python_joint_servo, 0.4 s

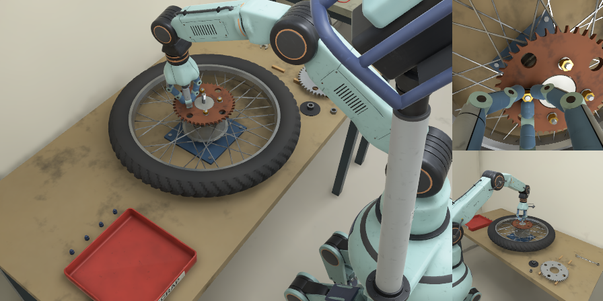R joints -10 39 63 -6 72 168, 581 88 145, -6 -8 -99, -91 -40 9, 10, tips 0 -13 147, 11 6 147, -11 6 147. Torso joints 194. Base. Camera -168 777 1083, 44 -49 -75, -76 -66 -1
arm.servo_j([-0.177, 0.684, 1.097, -0.107, 1.256, 2.936])
arm.gripper.move(0.010)
arm.move_thumb(0.000, -0.013, 0.147)
arm.move_index(0.011, 0.006, 0.147)
arm.move_middle(-0.011, 0.006, 0.147)
torso.move(0.194)
base.move(0.000, 0.000, 0.000)

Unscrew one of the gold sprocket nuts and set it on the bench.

arm.servo_j([-0.178, 0.680, 1.106, -0.110, 1.247, 2.620])
arm.gripper.move(0.000)
arm.move_thumb(0.000, -0.007, 0.144)
arm.move_index(0.005, 0.003, 0.143)
arm.move_middle(-0.002, 0.002, 0.143)
